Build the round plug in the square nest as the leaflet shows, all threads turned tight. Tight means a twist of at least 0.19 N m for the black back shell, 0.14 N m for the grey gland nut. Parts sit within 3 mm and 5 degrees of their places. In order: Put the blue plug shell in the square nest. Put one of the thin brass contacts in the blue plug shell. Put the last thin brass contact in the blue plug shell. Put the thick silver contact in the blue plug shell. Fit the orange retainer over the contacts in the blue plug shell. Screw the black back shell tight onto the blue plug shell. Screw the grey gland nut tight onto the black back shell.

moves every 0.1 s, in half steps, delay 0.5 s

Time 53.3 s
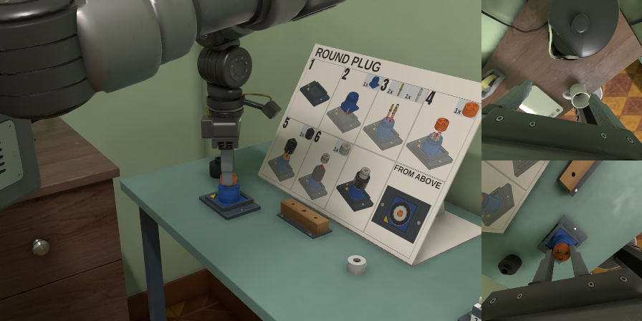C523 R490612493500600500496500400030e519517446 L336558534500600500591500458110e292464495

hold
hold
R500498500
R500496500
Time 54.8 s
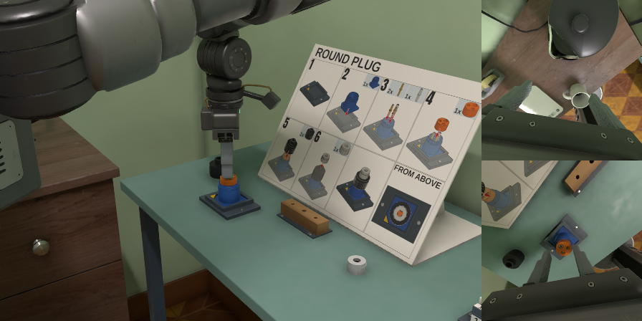C523 R490607495500600500503500400042e518514447 L336558534500600500591500458110e292464495

R488520572502444501500
R494518546501464498500
R497514525501480498500e467526518
R498510510
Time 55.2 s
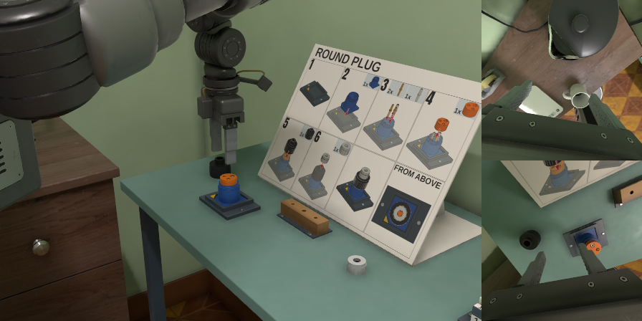C523 R487606512500600499546499411064e504512458 L336558534500600500591500458110e292464495

R501506503502498501500
hold
hold
hold
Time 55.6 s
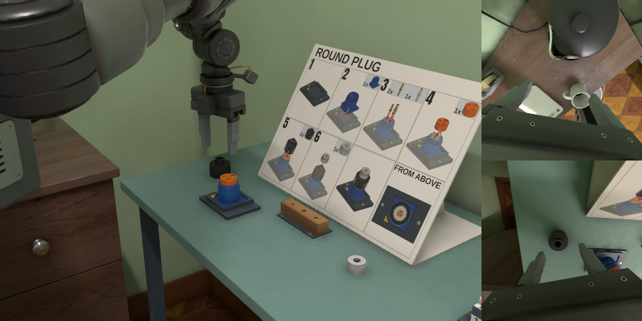C523 R485610527500600499578500437064e487517469 L336559535500600500591500458110e292464495

R500504500
R502510501
R502522501
R501532503
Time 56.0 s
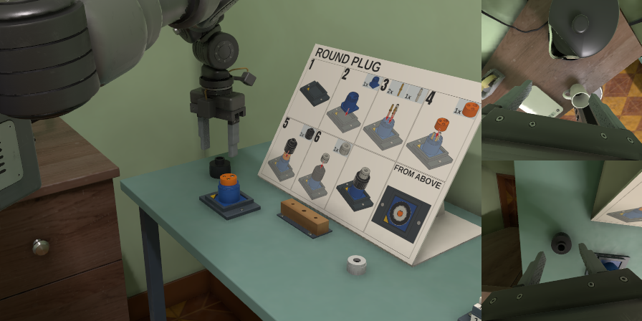C523 R485611529500600500580500440064e485520469 L336558534500600500591500458110e292464495

R501540503e489542504
R500540500
R501532498
R500520500
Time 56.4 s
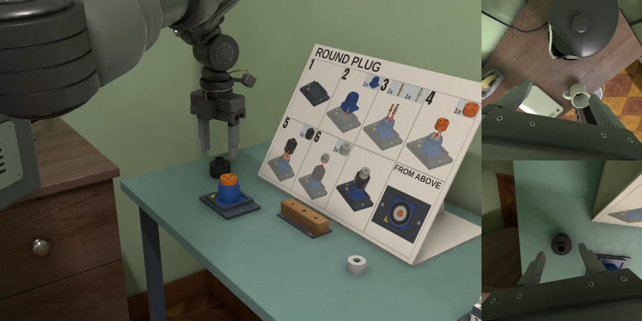C523 R485613529500600500580500440064e485521469 L336558534500600500591500458110e292464495

R500510500
hold
hold
R500500500500500500460
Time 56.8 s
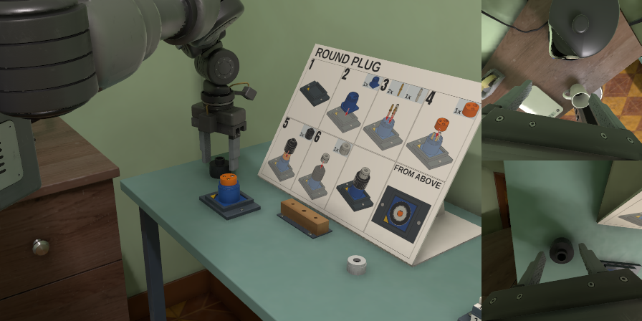C523 R485620529500600500580500440064e484527470 L336559535500600500591500458110e292464495

R502500501500500500460
R501500498500500500460
hold
R500498500500500500460
R500498500500500500490
